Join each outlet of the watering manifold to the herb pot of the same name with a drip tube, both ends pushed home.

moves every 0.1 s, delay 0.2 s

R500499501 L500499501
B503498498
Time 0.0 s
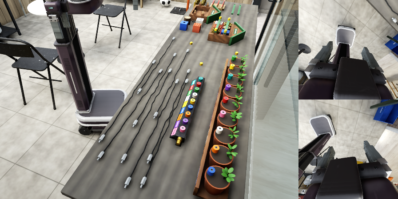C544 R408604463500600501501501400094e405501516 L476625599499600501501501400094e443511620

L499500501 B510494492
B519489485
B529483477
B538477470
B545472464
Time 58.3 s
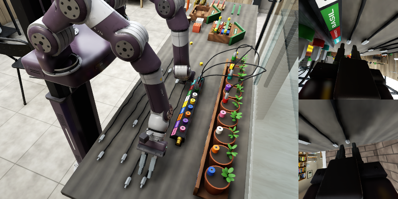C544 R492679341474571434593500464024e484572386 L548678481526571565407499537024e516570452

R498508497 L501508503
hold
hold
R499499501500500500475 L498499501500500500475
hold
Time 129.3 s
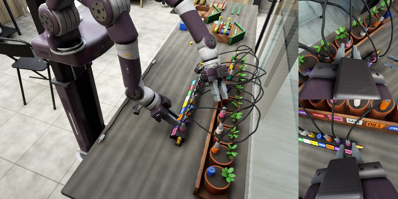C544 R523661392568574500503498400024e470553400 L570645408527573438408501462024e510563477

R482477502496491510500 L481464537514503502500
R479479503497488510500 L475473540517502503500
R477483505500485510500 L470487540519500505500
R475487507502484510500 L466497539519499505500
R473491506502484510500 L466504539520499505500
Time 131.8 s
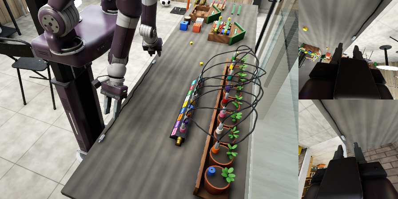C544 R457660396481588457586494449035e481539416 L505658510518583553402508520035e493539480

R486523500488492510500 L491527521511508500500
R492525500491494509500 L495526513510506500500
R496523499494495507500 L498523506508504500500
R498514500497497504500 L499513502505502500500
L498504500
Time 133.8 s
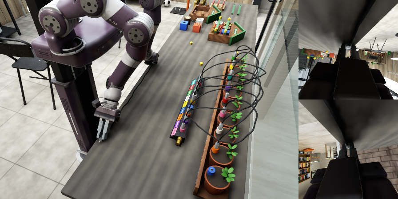C544 R446683386474571435593500464013e489579418 L505683530526571565407500537013e500574483

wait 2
R501485503500503496500 L498486497497497498500
R503471505501507492500 L498471493494494496500
R506461503502509489500 L501461488491491494500
R510458498501510486500 L504459483489489492500
R514460492500511484500 L509461479489488491500
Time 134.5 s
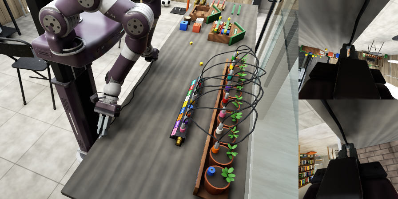C544 R447675387476574437591494458012e488571419 L504675528525574562405506531012e499567484

R517464487500511483500 L513465477489489491500
R519466485499511483500 L515468476489489490500
R519466485499511483500 L515468476489488490500
R518466485499510483500 L515468476489488490500
R518466485499510483500e474461493 L515468476489489490500
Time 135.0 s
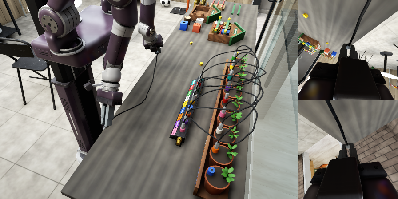C544 R457656382488580442575469442012e479544411 L510656517527582551404527509012e493542488

R518466485499510483500 L515468476489489490500
R519467485500510483500 L516468476489489491500
R519467486500510483500 L516468476489488491500
R519466485499511483500 L516468476488488490500
R520468485500511483500 L515470475488489490500
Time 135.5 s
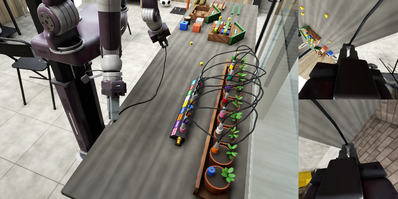C544 R467639374502582443550449430012e464524409 L519639504532585541411542482012e486525492

R521470485500510483500 L514472474488489491500
R525473484501510483500 L514474472488489491500
R527476484502511483500 L515478470488489491500
R531481483503511483500 L515482466487489491500
R534485482504510484500 L514486464486489491500
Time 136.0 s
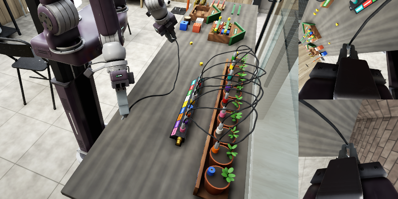C544 R479624366516580442517440422012e452512411 L527624490541586530426550455012e479515496

R536490482505510484500 L512490461486489492500
R539493482506510484500 L512494460485489492500
R542498482506510484500 L511499457485489492500
R545502482507509484500 L510503455485489493500
R548507482508509485500e521520483 L509507453484490493500
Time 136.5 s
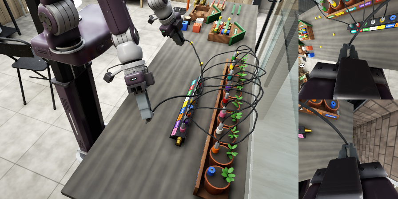C544 R499618356527579445484447417012e453512409 L535619470549585518447546429012e478515493

R549511481509509485500e526522481 L509511452484491493500
R550515481509508485500 L508514451484491493500
R551517482509508485500 L506517451484491494500
R550519483509508486500 L505522453484491494500
R547521484509508486500 L506527456485491494500
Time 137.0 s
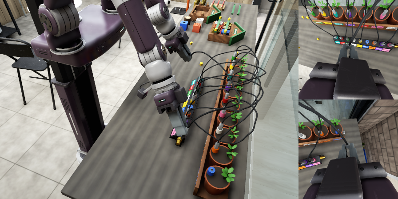C544 R525624346539578451458468415012e465523400 L540625444558581506468529410012e480526482

R538523487507507487500 L505532465486492494500
R528523491505507489500 L503535475488493494500
R517521496503506491500 L501537486491495495500
R510521499502505492500 L500538494493496496500
R504521501501504493500e498523502 L500539499494496497500e503536491
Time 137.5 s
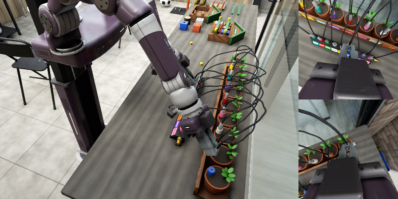C544 R545637338549575456441490420012e475542393 L544641424566575498485510402012e481546470

R500521501501504494500e503511498 L500538501495496497500e503536492
R500519502501504495500e506506495 L500535502496497497500e501534495
R500516501501503496500 L500530502496498498500
R500508502 L499517502498499499500
L499506503
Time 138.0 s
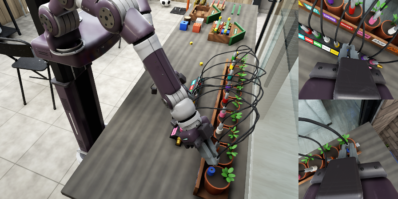C544 R547647338553571453434499424012e477554392 L544660423571571496493501400012e482565465

hold
hold
hold
hold
hold
